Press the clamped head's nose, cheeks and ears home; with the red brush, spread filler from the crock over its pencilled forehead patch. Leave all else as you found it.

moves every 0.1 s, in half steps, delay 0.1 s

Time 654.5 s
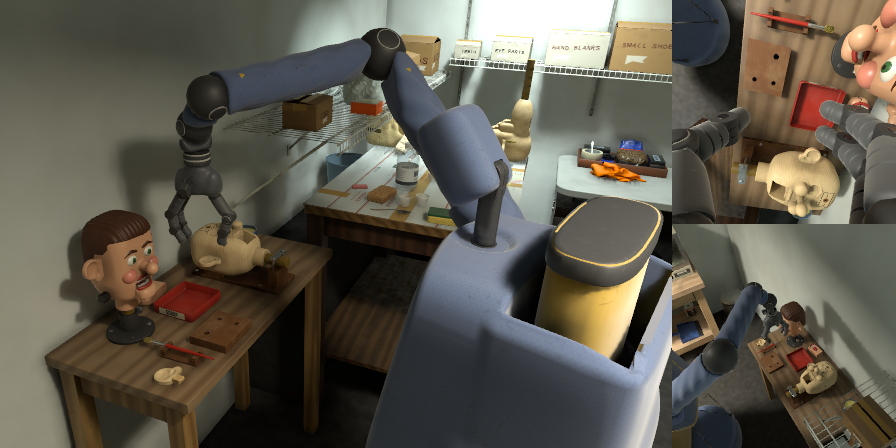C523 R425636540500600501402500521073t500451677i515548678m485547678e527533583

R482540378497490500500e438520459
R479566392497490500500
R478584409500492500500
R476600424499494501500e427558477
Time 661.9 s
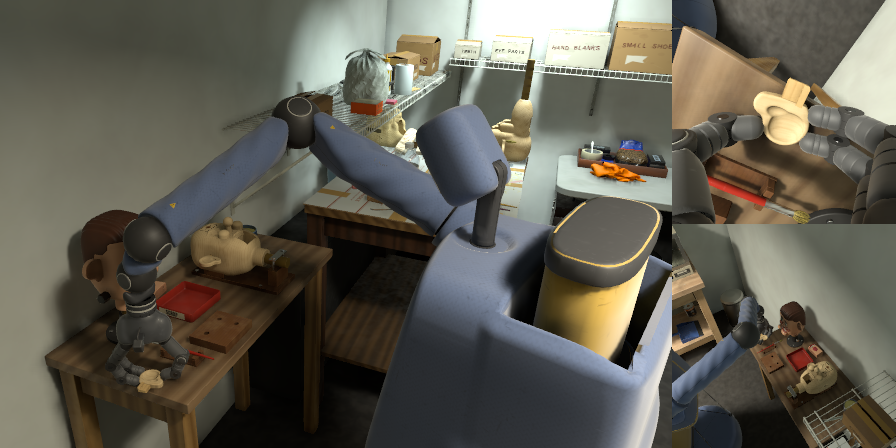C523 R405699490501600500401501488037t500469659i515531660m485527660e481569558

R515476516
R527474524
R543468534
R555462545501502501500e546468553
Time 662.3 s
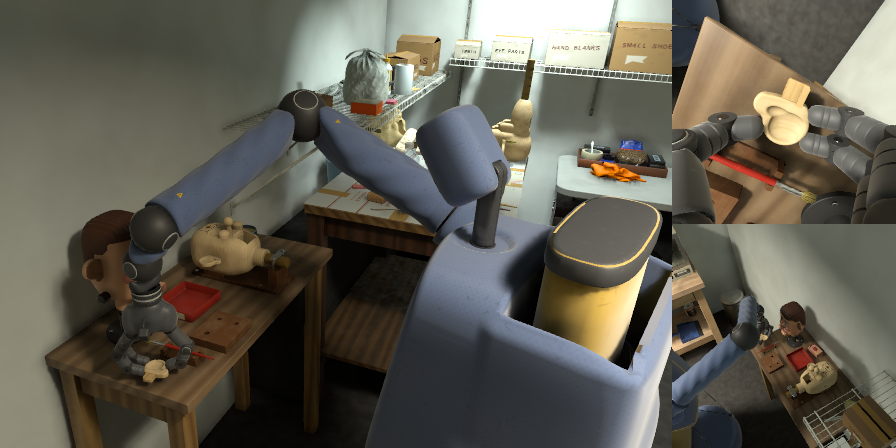C523 R409694494500600500401500488037t500469659i515531660m485527660e485566563

R563454562e561460563
R566446578e572460572
R564446590e579464577
R558446599501500499500e583464573
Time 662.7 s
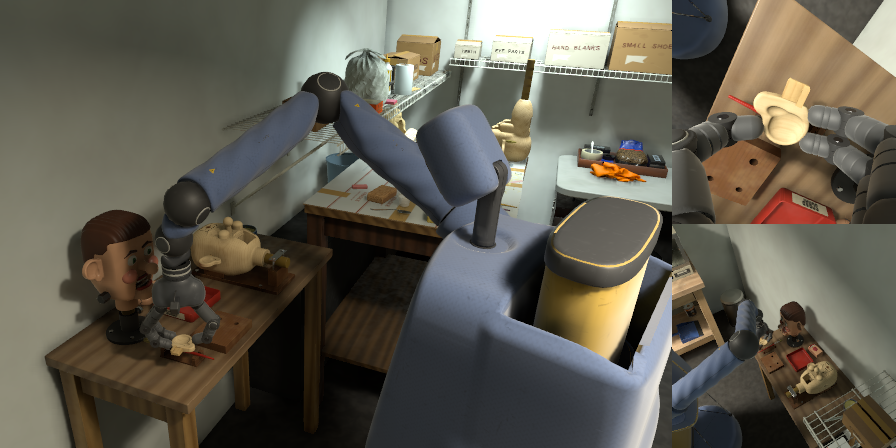C523 R422685508499600501401499489037t500469659i515531660m485527660e499557577

R551450605501502499500e584470570
R544452609e585474566
R541454612501500499500e585478560
R538456615e583480554
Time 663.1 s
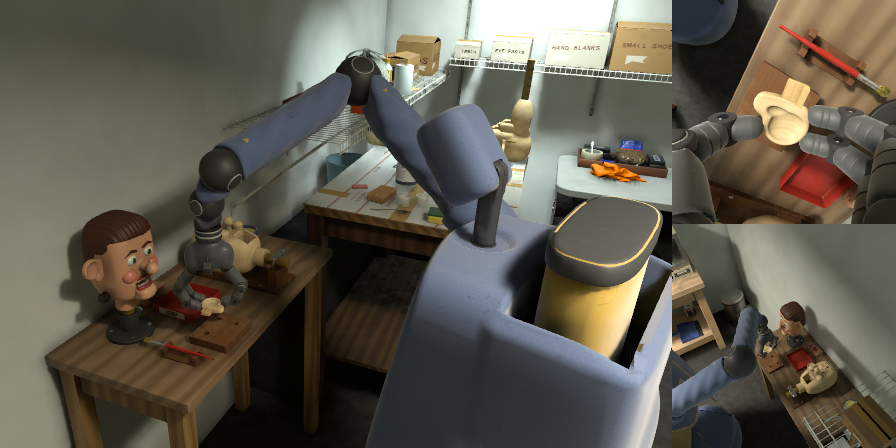C523 R433674531498600501401498490037t500469659i515531660m485527660e518550593

R535458617503502500500e581484550
R531462616e575488543
R528466619e573492538
R526466620e568494535
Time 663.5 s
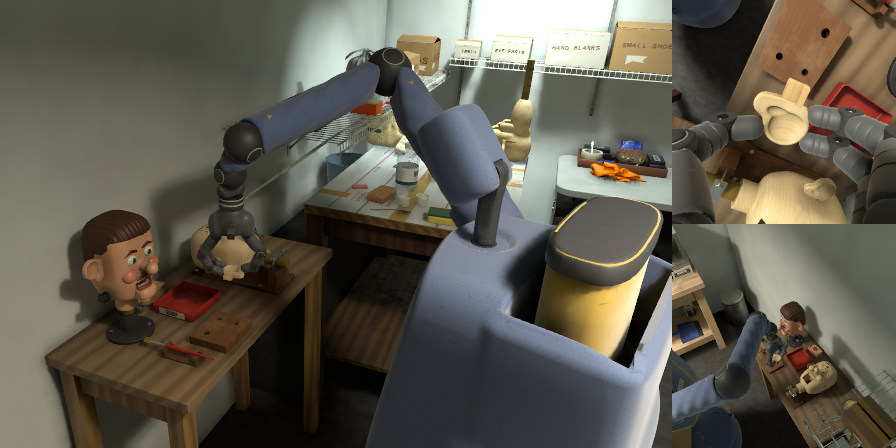C523 R441665557498600501401498490037t500469659i515531660m485527660e537546604

R526470620e561498531
R525472621501502499500e555500528
R522478624501508499500e548506526
R521482623503512500500e539508521
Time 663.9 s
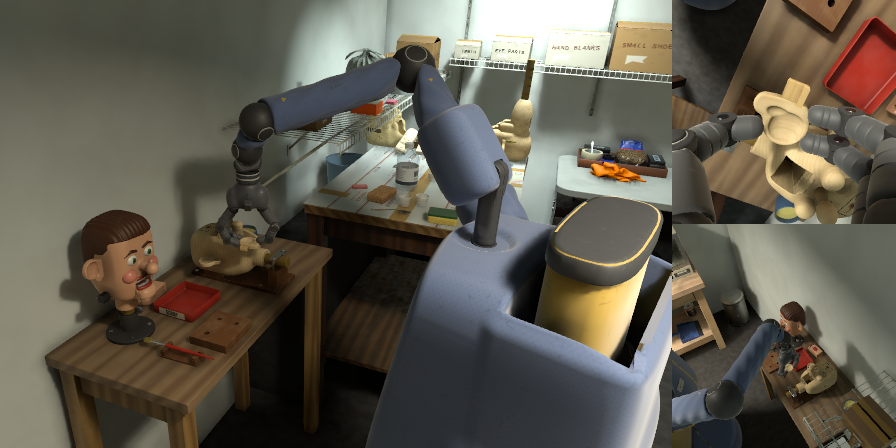C523 R446659585498600501400498491037t500469659i515531660m485527660e552545612

R516488624503518500500e530512521
R513494624501524499500e516518520
R506508625501524499500e502524520
R495522622501518499500e487530518
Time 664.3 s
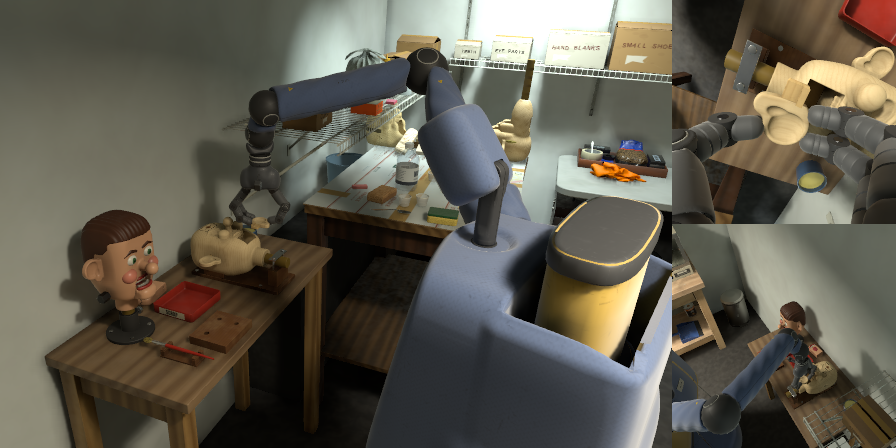C523 R450656613498600501400498504037t500469659i515531660m485527660e560547617

R480538605501510499500e464538514
R465554586e444546510
R452564555504502499500e435548506
R447564528503500500500e429548500
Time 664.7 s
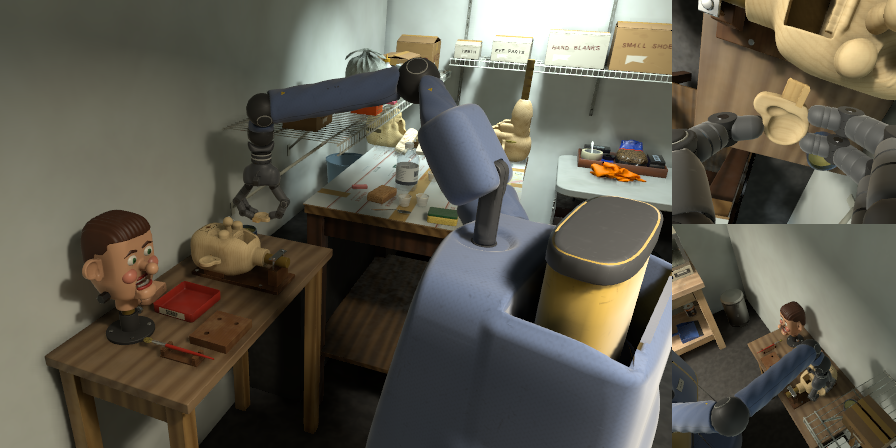C523 R446665637500600499401500513037t500469659i515531660m485527660e554555620

R449556509
R455548501
R463536499501500501500
R475526496500498500500e465534503
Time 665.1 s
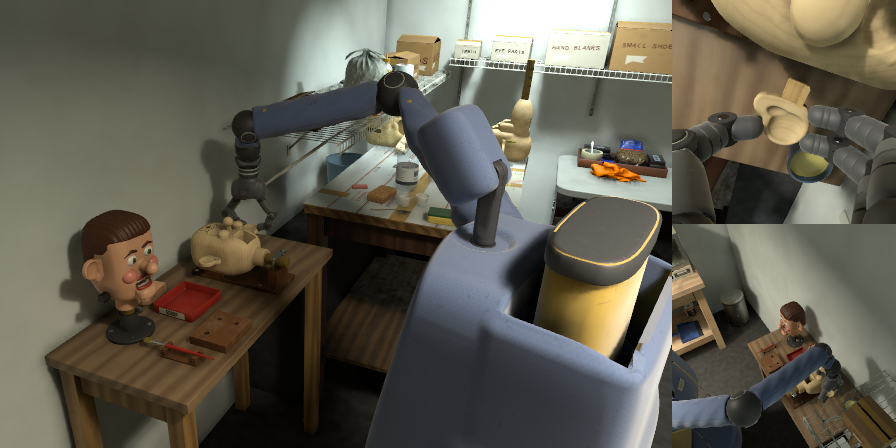C523 R436678642500600500401500513037t500469659i515531660m485527660e542563619

R486512497e479528506
hold
hold
hold
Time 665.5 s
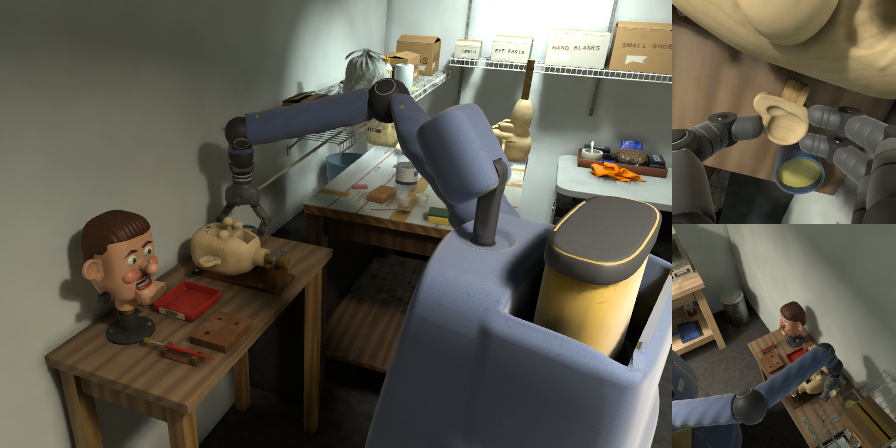C523 R432681642501600500401501512037t500469659i515531660m485527660e538567620

R500498494501502501500
hold
R500498492
R498496489
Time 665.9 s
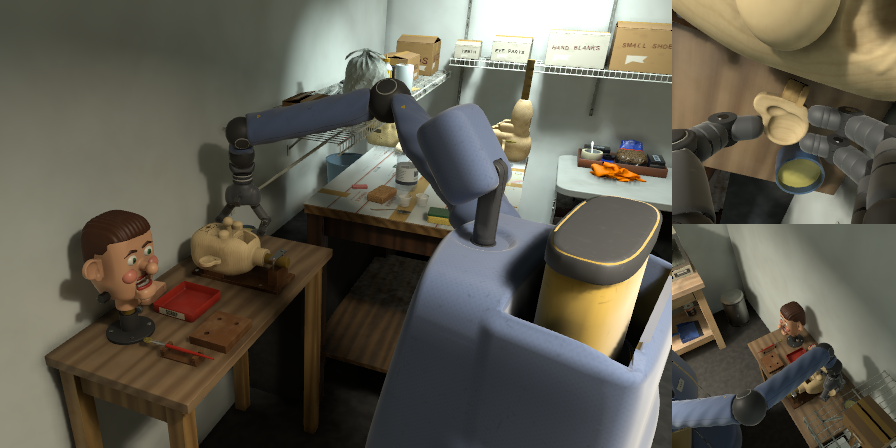C523 R432681641500600500401500513037t500469659i515531660m485527660e539567620

R496496487
R498496489
R499498490
R498498491
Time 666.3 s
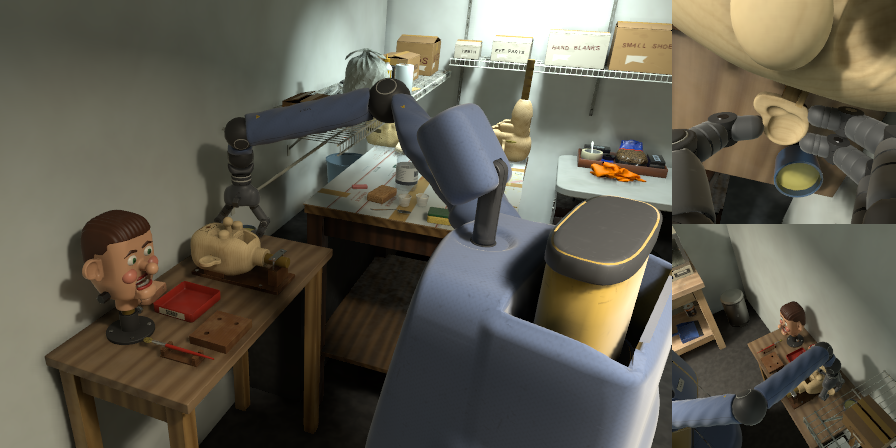C523 R431681639500600500401500513037t500469659i515531660m485527660e538567620

R496496490500506500500
R498496491500510500500
R499496493
hold
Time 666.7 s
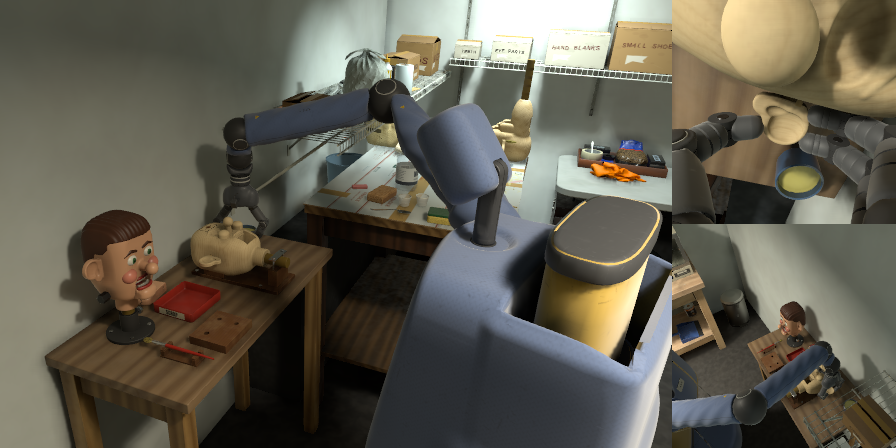C523 R431682638500600500401500516037t500469659i515531660m485527660e538568620

hold
hold
R499496496501508499500
R497496494501516499500
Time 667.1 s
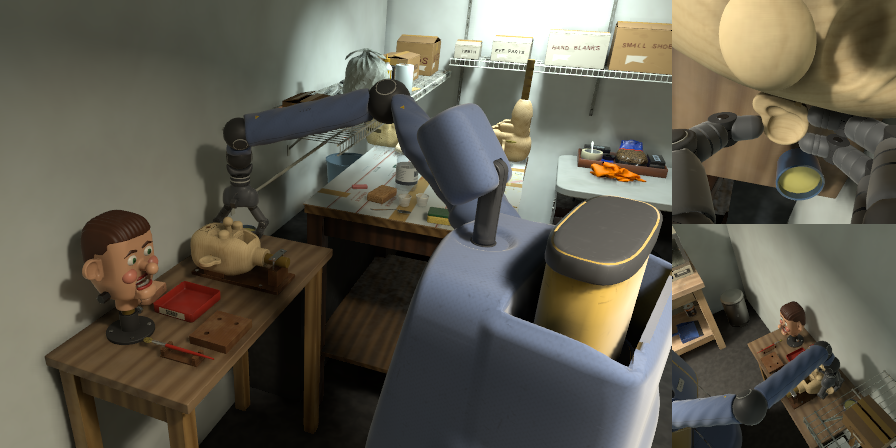C523 R431681638500600500402500518037t500469659i515531660m485526660e538568620

R496498493500518500500
R495498491500518500500
R492496488500518500500
R491494487500516500500
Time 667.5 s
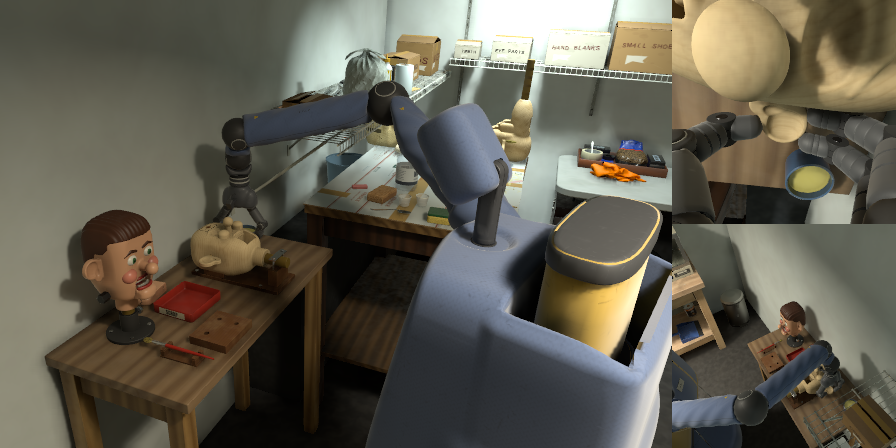C523 R430682637500600500405500530038t500468659i515531660m485526660e537569620

R493496490i500498500
R493498487
R494498484500502500500
R494496484e488500492
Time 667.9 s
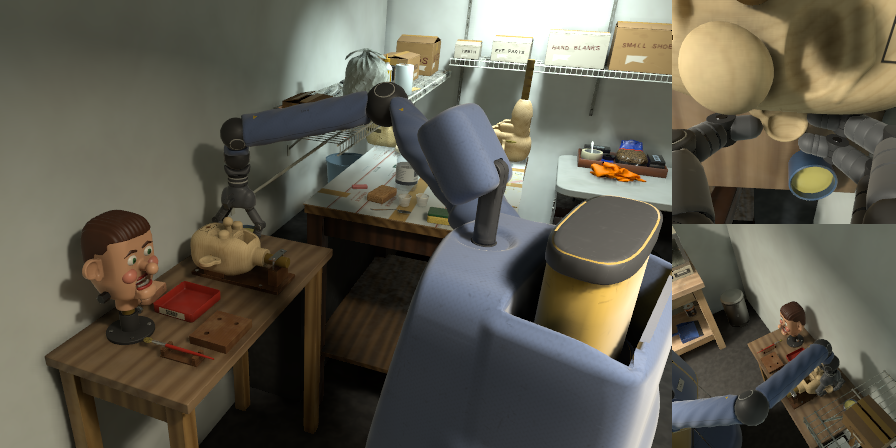C523 R430681636500600500406500535038t500468659i515531660m485526660e537570620

hold
Rt500505498
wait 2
R497498494t500503499i500499500
R499498499t500501500i500499500m500499500
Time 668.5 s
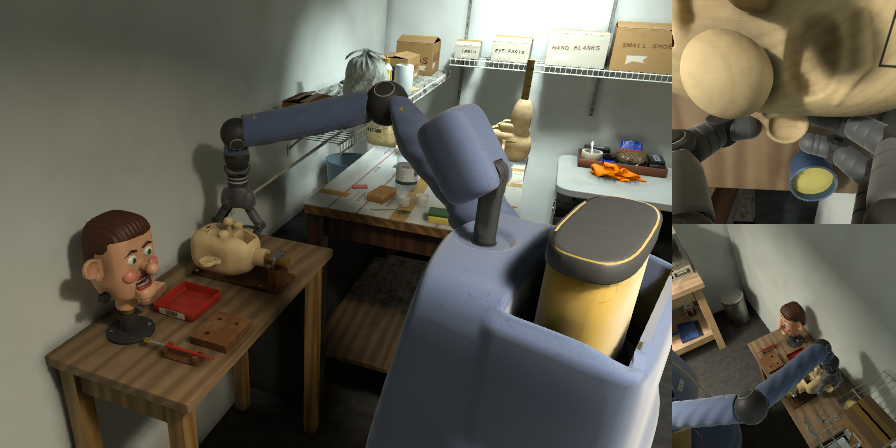C523 R429681636500600500407500536039t500467659i515531660m485527660e537569620

R500496500t500498500i500502500m500502500
R500498500t500497500i500503500m500503500
R500498503t500496500i500505502m500505500
R503498506t500496502i500505504m500508503
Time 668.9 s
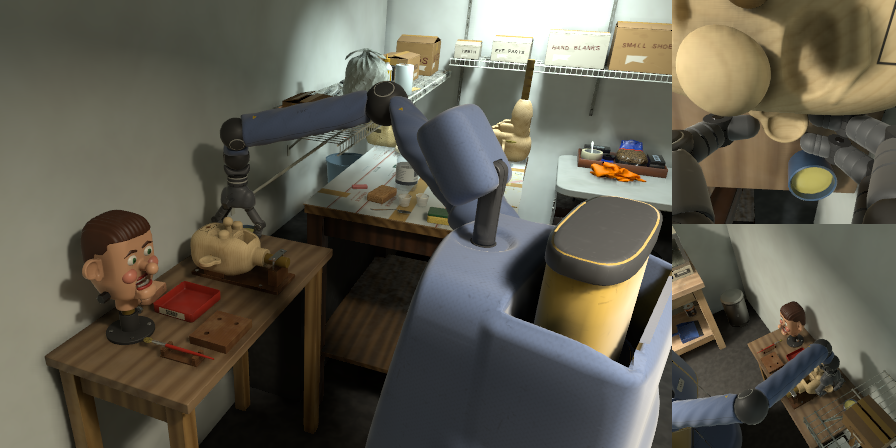C523 R429682636500600500407500536044t500464659i515533660m485528660e537569620

Ri500503502m500507503
Rt500499502i500501501
hold
Rt500501500
R501492499t500506497i500496497m500496498
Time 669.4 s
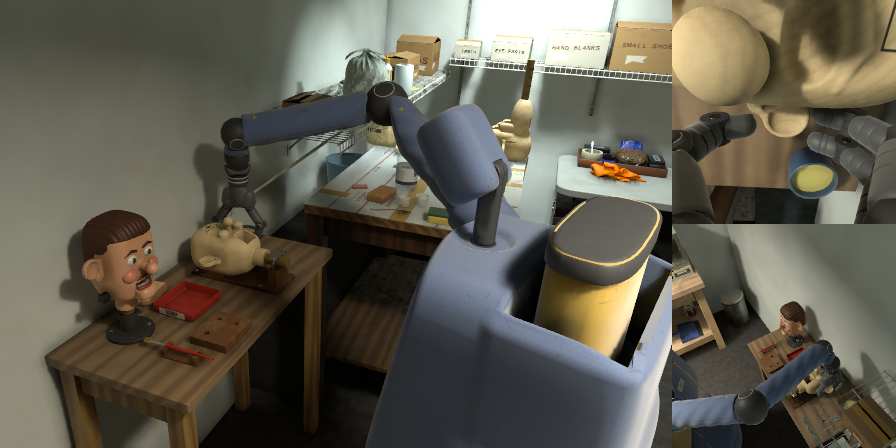C523 R430682637500600500407500536052t500461662i515537663m485536663e537569620

R503472503t500514497i500488497m500488498
R503448503t500512498m500489498
R502434490500496500500t500508499i500490499m500491499
R501430477501492499500t500506499m500494499e495466477
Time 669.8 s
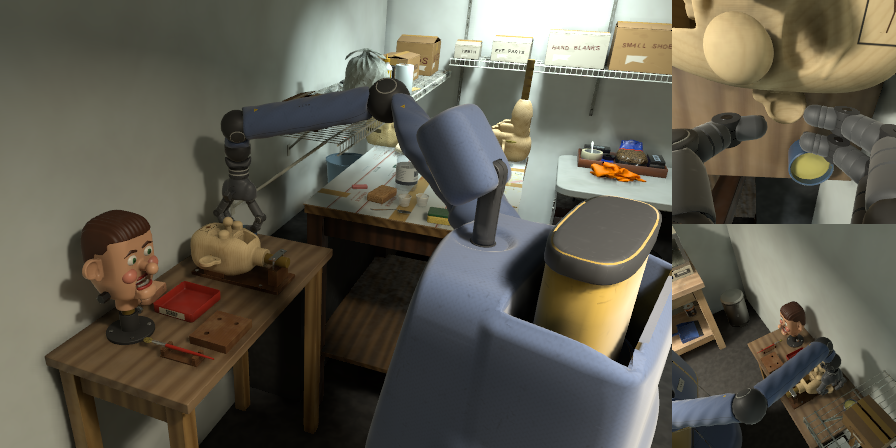C523 R430674638500600500407500536030t500473659i515527660m485526661e538567619

R500418467501488499500i500495500m500495500e494454467
R500404456499484499500t500500499i500500499m500499499e493448463
R501400442500480497500t500499500i500497500m500498500e495446459
R503400427500476497500t500498500i500499500e495438450
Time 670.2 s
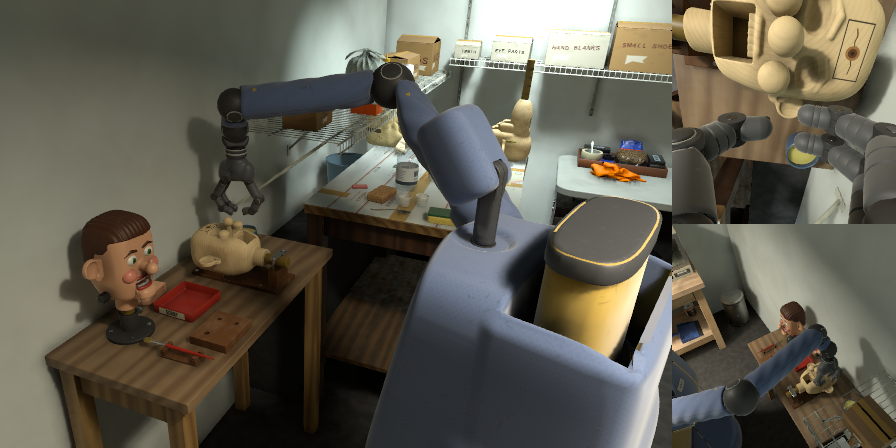C523 R430656630501600500403500526023t500477658i515522660m485522660e539556613

R505414408499468496500t500501499i500497499m500497499e496426436
R506432397499464496500t500501500i500499500m500499500e497432438
R508454384499460496500t500502499i500498499m500498499e495450450
R509478377499458496500t500502501i500500501m500500501e493468463
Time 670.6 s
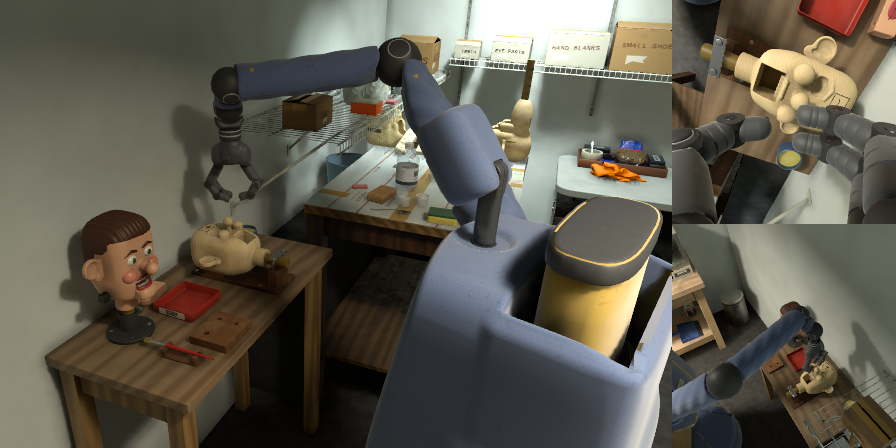C523 R432639610503600501400503501021t500477658i515520660m485520660e540540601

R508500376499458496500t500501500i500499500m500499500e488480470
R506518377499458496500t500502500i500498500m500498500e483488475
R506530377500458494500t500501500i500500501m500501500
R503540380499460496500i500501500m500501500
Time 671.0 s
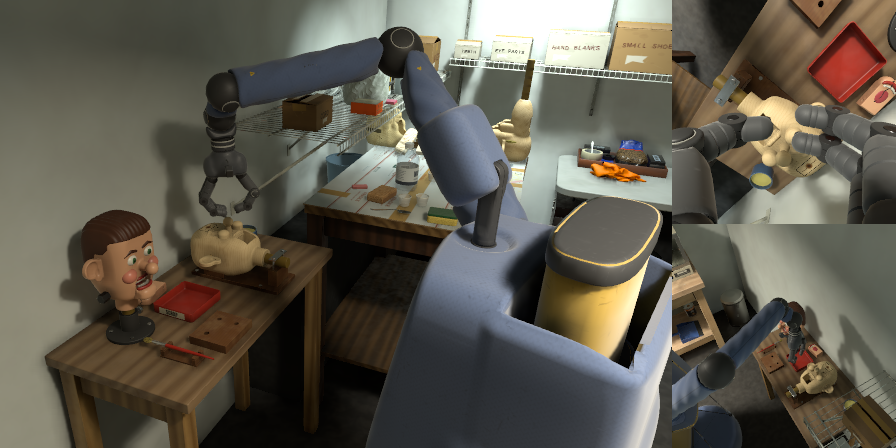C523 R434641583506600503405506469018t500478658i515519660m485519660e539533593

R502548384499460496500t500500501i500501500
R500556385500460497500e456510476
R496558389500462497500e448522482
R496562389500464497500
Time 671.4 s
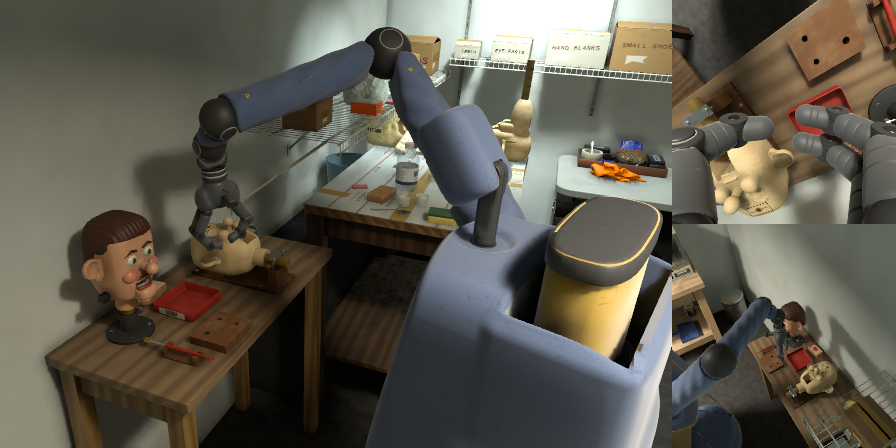C523 R434652559507600506419510442019t500479659i515520660m485520660e532533587

R492568394500464497500
R487566395501464499500
R484568397501464499500e431526455
R478564403500466500500e431526449
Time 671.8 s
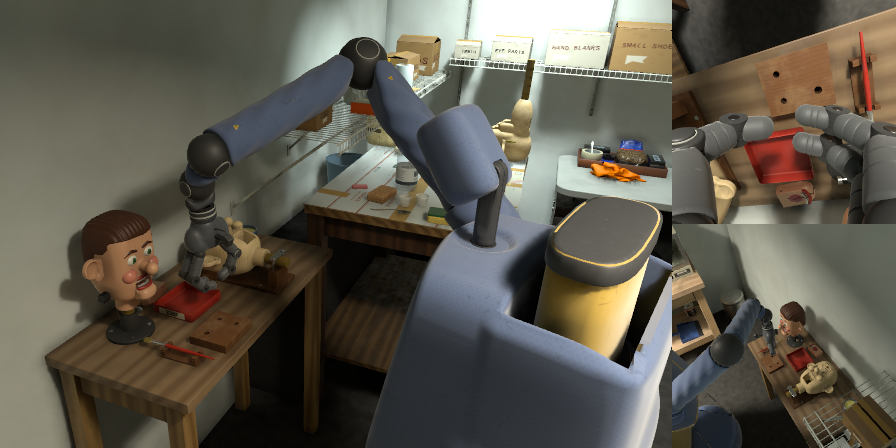C523 R432667535507599510438512422019t500479659i515520660m485520660e517539580

R474558415500470500500e435528451
R472552428501474499500e440528449
R468544439500478500500e448528453
R467534449500480500500
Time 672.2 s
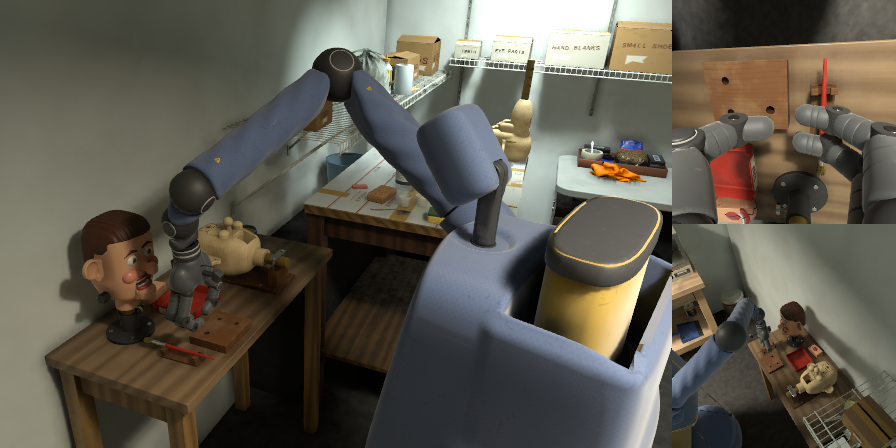C523 R426680518507599512457514411019t500479659i515520660m485520660e503544567

R470524459501484501500
R474518466501488501500
R485510481
hold
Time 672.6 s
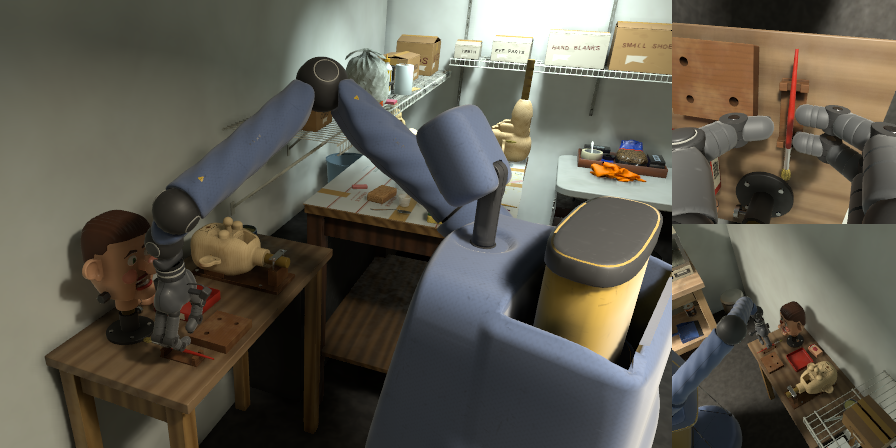C523 R420686510505599514467515407019t500479659i515520660m485520660e495548558

R501498499
hold
R500500497
R496514498
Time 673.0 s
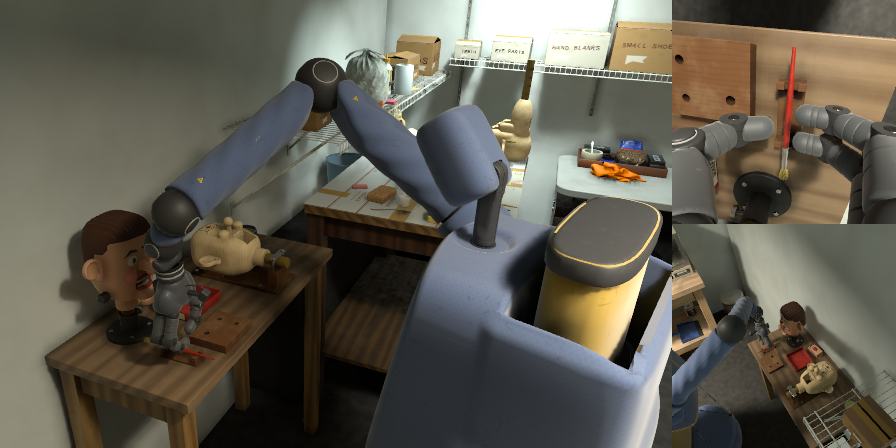C523 R420686510505599514467515407019t500479659i515520660m485520660e494548558

R493528501499500501500
R493532501
R497530500
R500524497e487514498
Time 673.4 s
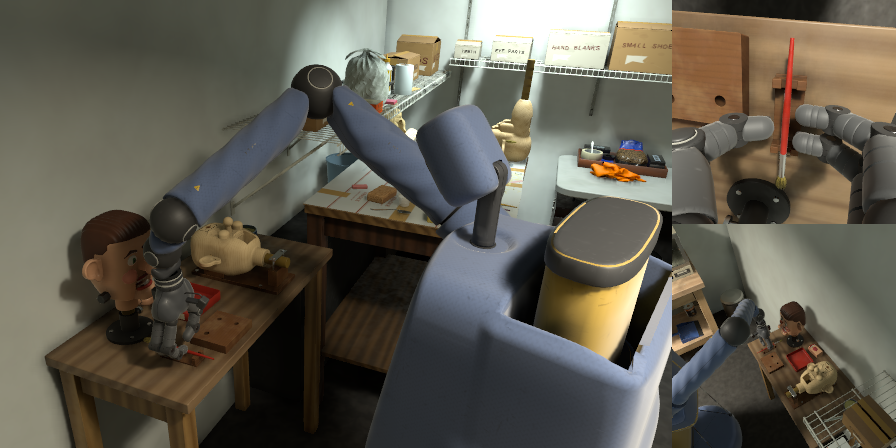C523 R418692510505599513467514406019t500479659i515520660m485520660e492552559

R501518499
R501508499
hold
hold
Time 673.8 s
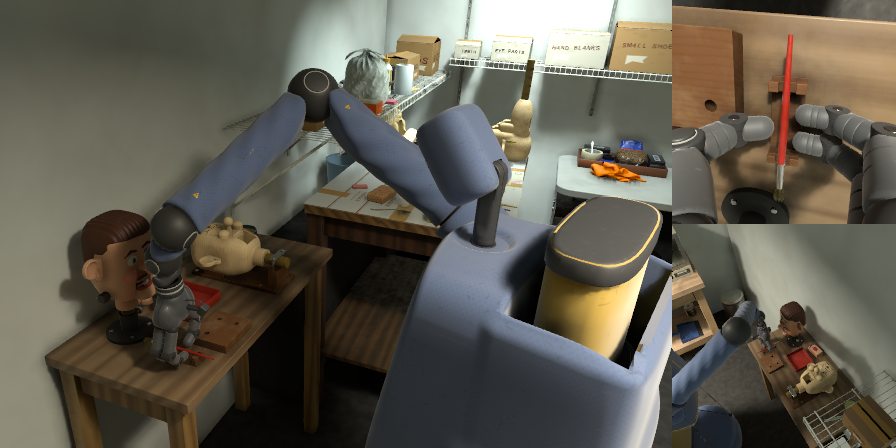C523 R418696510504599513467514407019t500479659i515520660m485520660e490554559

Rt500505500i500495500m500495500
hold
Rt500505500m500495500
Rt500504500i500495500m500495500
Rt500503500i500495500m500495500
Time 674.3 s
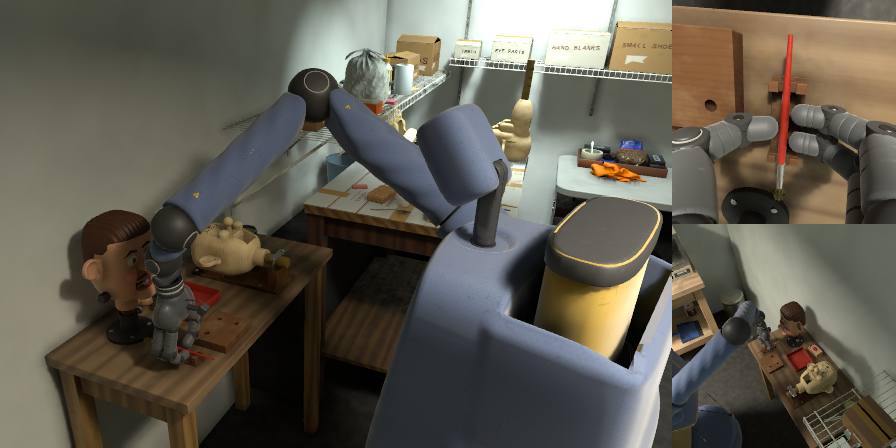C523 R418696510504599513467514406010t500483659i515516660m485516660e490554559

Rt500503500i500495500m500495500
Rt500504500i500495500m500495500
Rt500499500i500498500m500500499
Rt500502497i500498498m500498498
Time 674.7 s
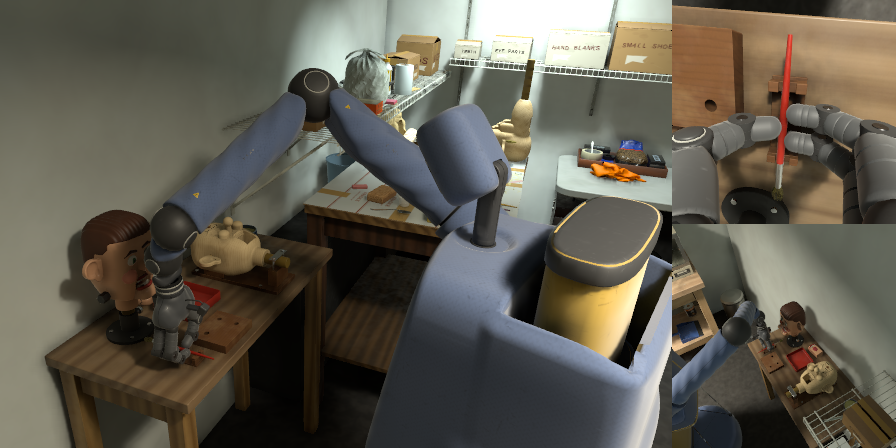C523 R418696510504599513467514406002t500486659i515511660m485511661e490554559

Rt500504497i500497498m500496498
Rm500497499
hold
Rm500497499
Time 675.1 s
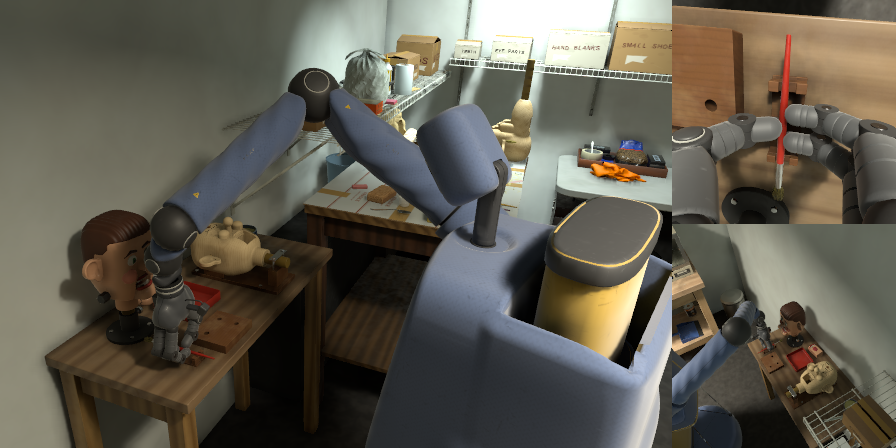C523 R418695510504599513467514406001t500486658i515510660m485510660e490554559

Rt500504498i500497499
Ri500496499m500496499
R500496497
R500488497t500506497i500496498m500496498
R501478499
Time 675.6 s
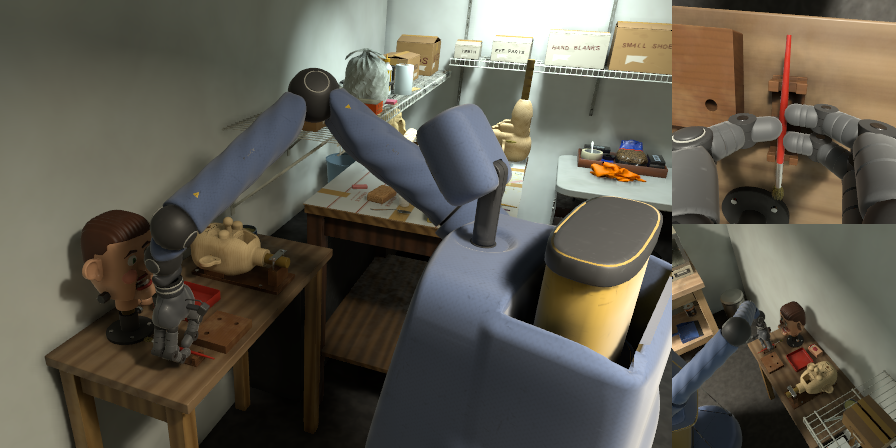C523 R418695510504599513467514406001t500486658i515510660m485510660e490554559

R501470499t500507496i500495497m500495497
R501474499
R501486499
Rt500508496i500493496m500493497
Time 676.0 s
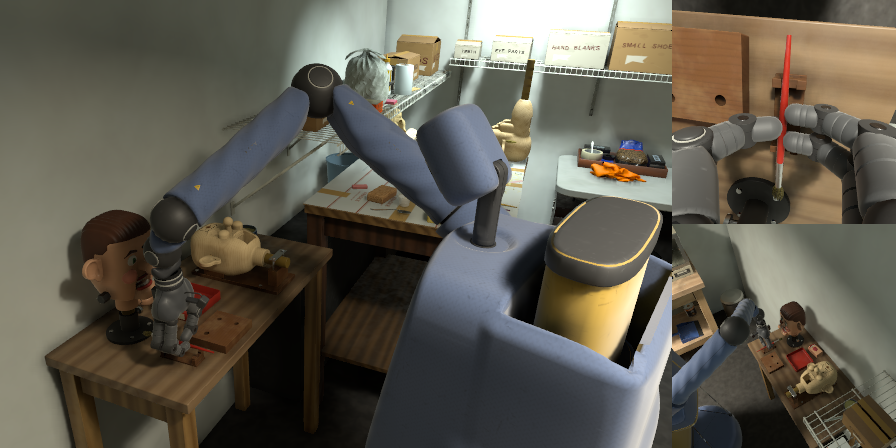C523 R418690510504599513467513406001t500487659i515510660m485510660e492551559

hold
Rt500509495m500493496
R508490512499494499500
R521476535497484494500t500510494i500492495m500492495
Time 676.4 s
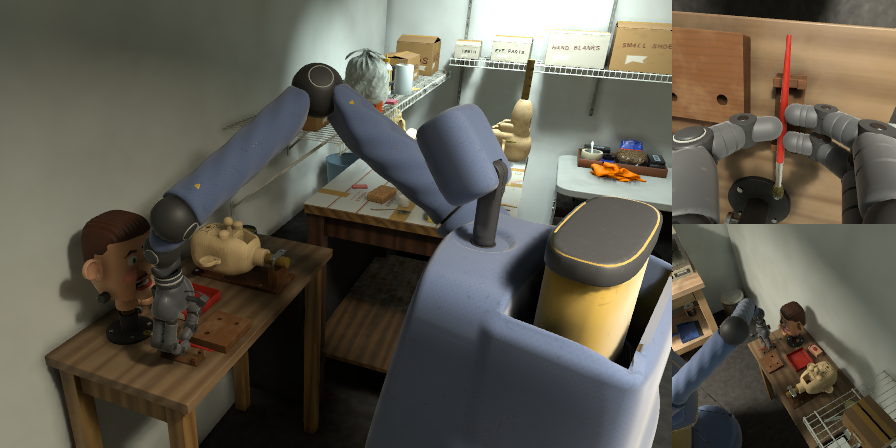C523 R418690510504599513467514406001t500487659i515510660m485510660e492551559

R532460561496476490500e543468531
R535450579493470487500e551460532
R533440592494464484500t500511494i500491495m500491495e553456525
R526430602494460481500e549452506
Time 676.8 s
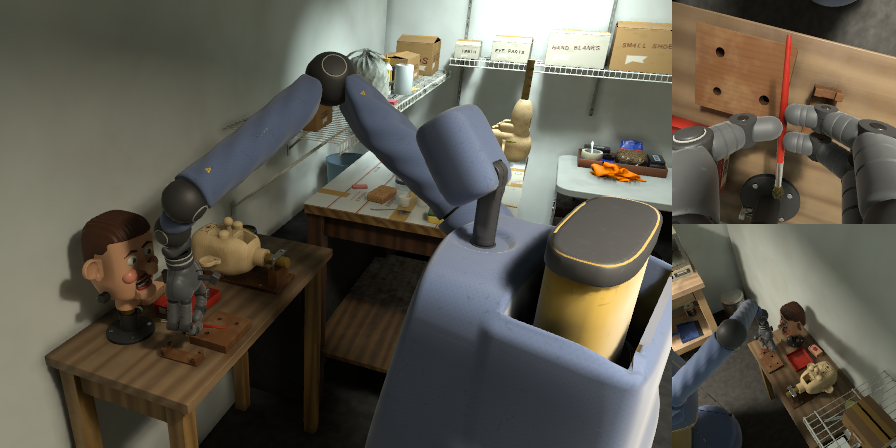C523 R424683523509599511484512402001t500487659i515510660m485510660e501544565

R517428604495458480500t500512493i500490494m500490494e538452482
R511424607498458480500
R506426604501460480500
R501428605504458480500t500513492i500489493m500489494
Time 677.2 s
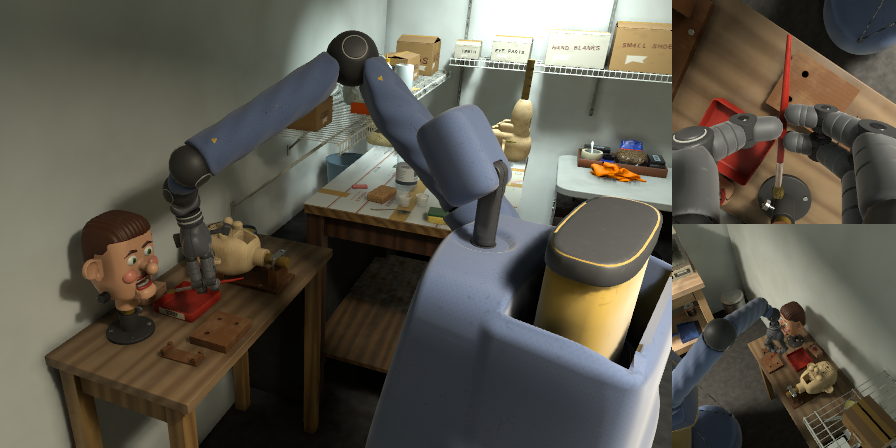C523 R429668546519598511517507402001t500487659i515510660m485510660e512533564

R500428606506458480500
R499430605506458480500t500514491i500488492m500488493
R496432602508458482500e471498437
R495438600511460482500e465520480
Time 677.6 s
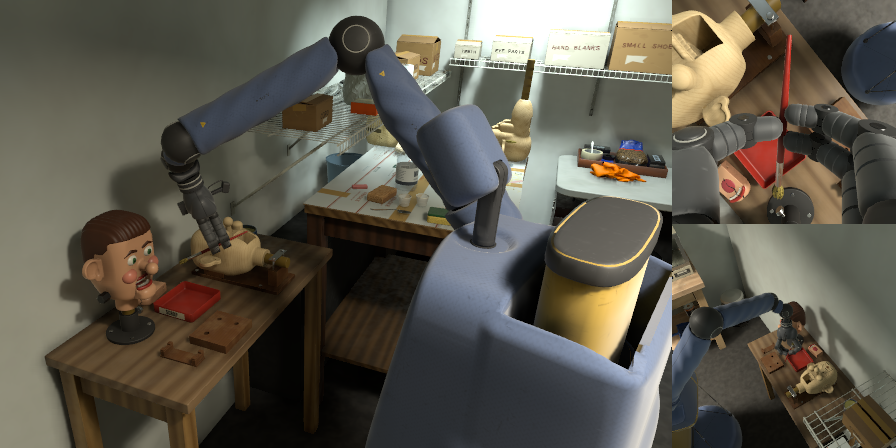C523 R429653570528594519548504412000t500487659i515510660m485510660e512526549

R493442604511460482500t500515490i500487492m500487492e466534510
R493446607513458482500e469536520
R493448610516456482500t500516489i500486491m500486491e476534525
R491448611518454484500e485526531
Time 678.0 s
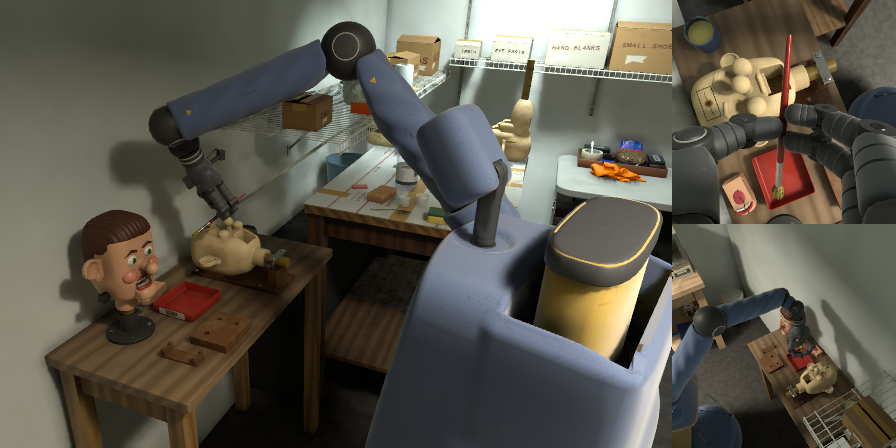C523 R428640594531589534573501431000t500487659i515510660m485510660e508530550

R491454614520454484500e497520535
R489460621520452484500t500517488i500485490m500485490e504516543
R488470620522452485500e515512549
R488482623525452488500e527508559
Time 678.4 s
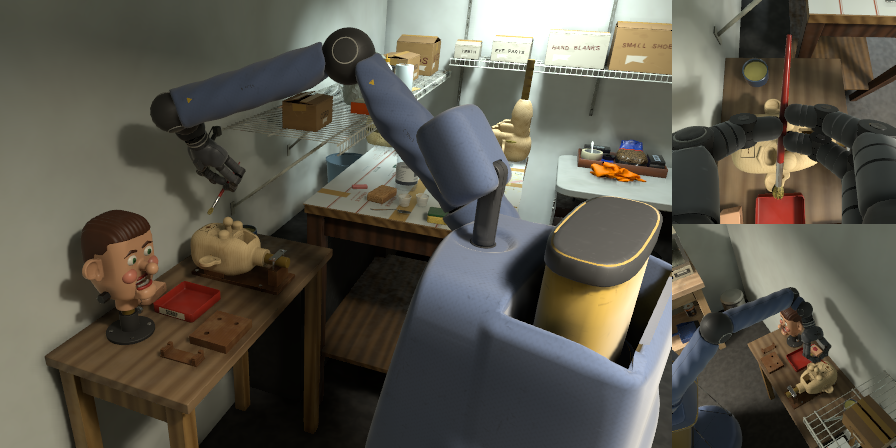C523 R425630621526581553592497461000t500487659i515510660m485510660e509533559

R487496624524450491500t500518487i500484489m500484490e537510569
R488512623524448494500e548512581
R488532620524450497500e553522593
R489552609524454500500t500520486i500483488m500483489e550534601
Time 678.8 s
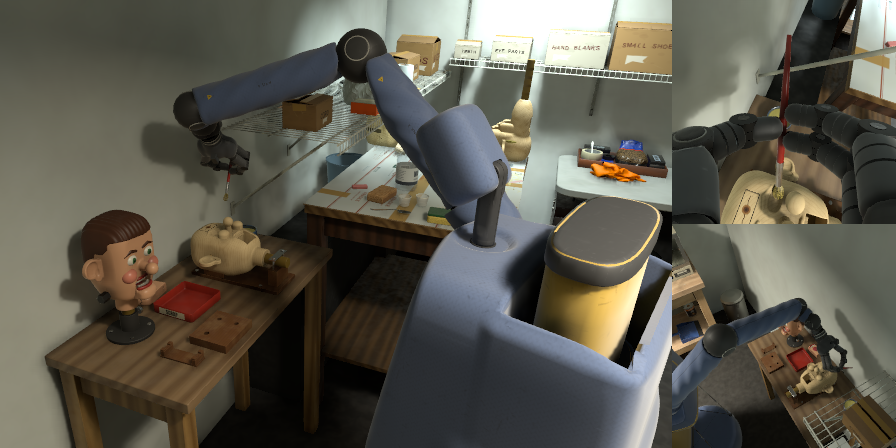C523 R422629649509569572600492495000t500487659i515510660m485510660e518534573

R490572596523458501500e547552609
R493582572515466502500e546572618
R496582552511474503500e543590621
R498574540511480503500e539592608
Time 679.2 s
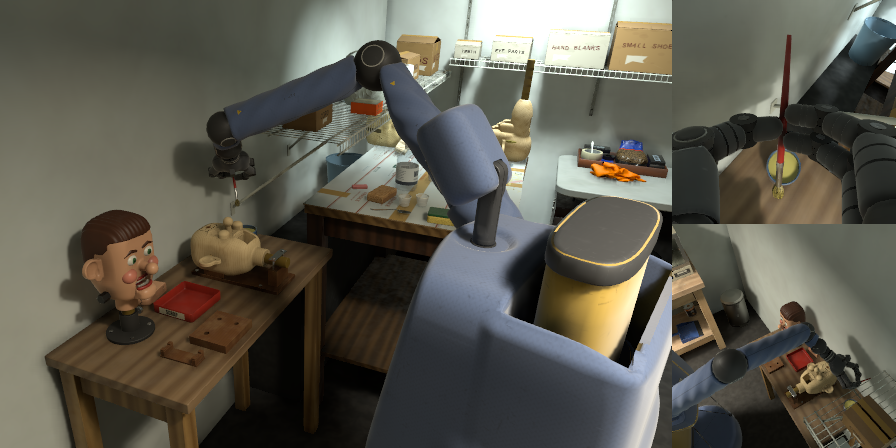C523 R420643671487559580597490524000t500487659i515510660m485510660e528544596

R499566531508484503500e533588589
R499554523507488502500e527578570
R501538516506492503500e522562553
R500516506e512538530
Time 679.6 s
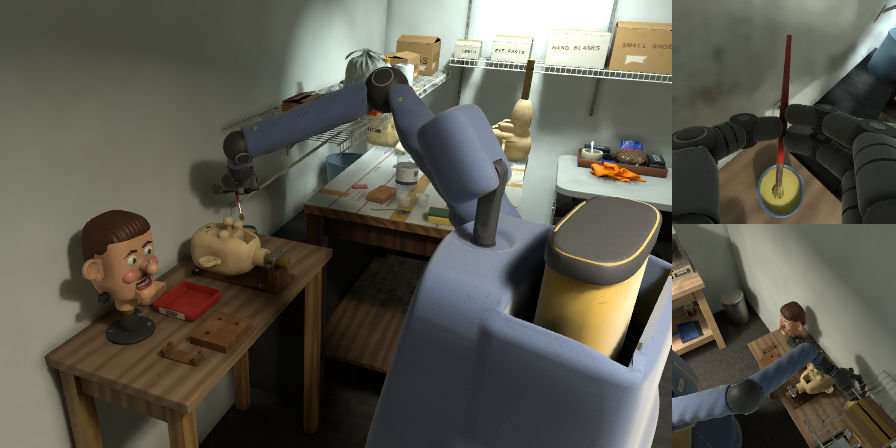C523 R419658679477554581593489534000t500487659i515510660m485510660e536561615

R500502500501498501500e502516511
hold
hold
hold
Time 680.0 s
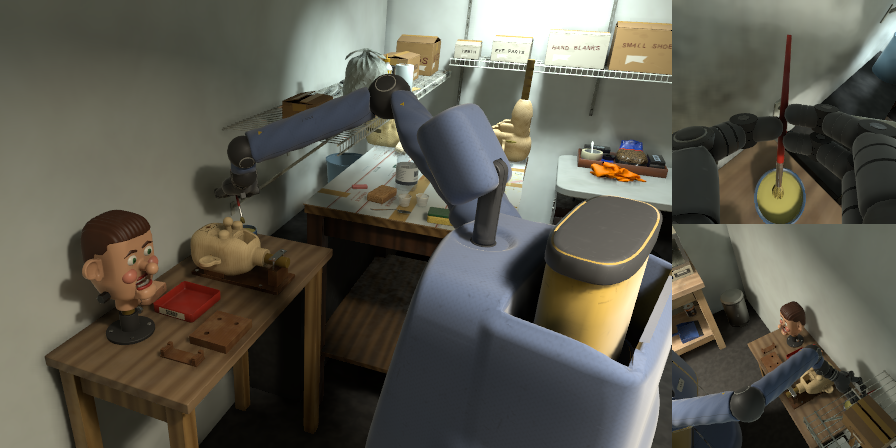C523 R419661680475553581593490536000t500487659i515510660m485510660e538564618

R500514494e499532517
R500530492e500554530
R500540494e500564533
R500538494e500560530
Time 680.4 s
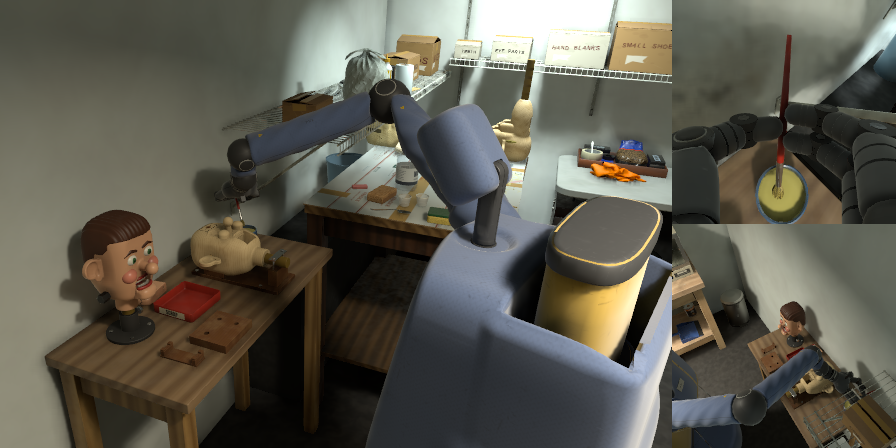C523 R419664679474553581593490536000t500487659i515510660m485510660e538569621

R500536494e496546520
R500530497e494532511
R497520506
R495508513
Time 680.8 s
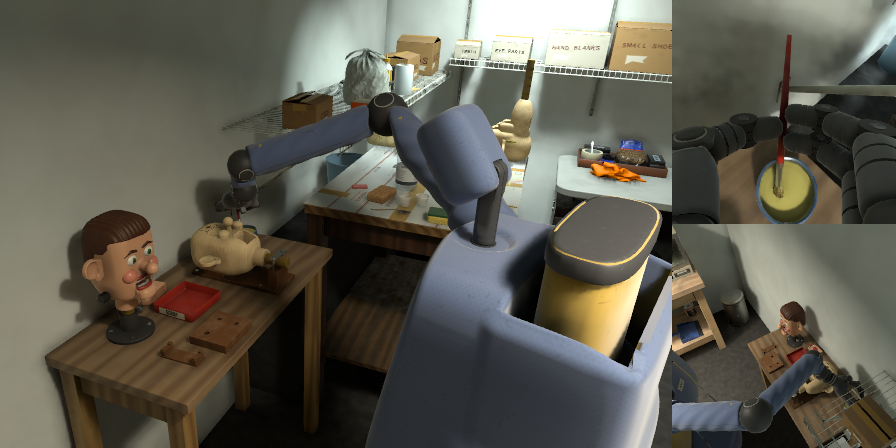C523 R419673679474553581593490536000t500487659i515510660m485510660e538578625

hold
R500498500
hold
Ri500482487m500482488
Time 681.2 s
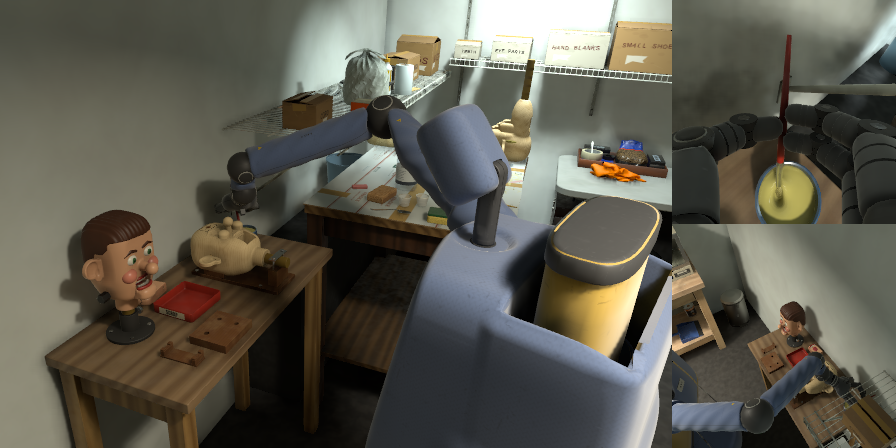C523 R418675681474553581593490536000t500487659i515510660m485510660e538580625

hold
hold
hold
R500482497
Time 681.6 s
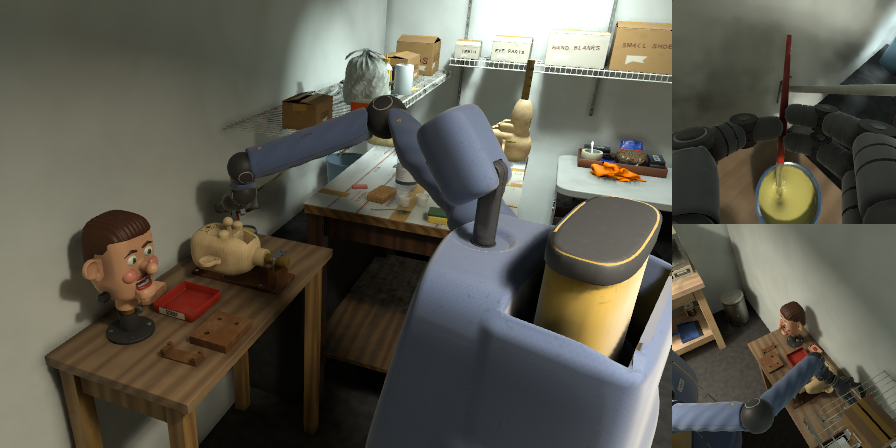C523 R418674681474553581593490536000t500487659i515510660m485510660e538580625

R500466497
R500450497
R502444493
R501444475
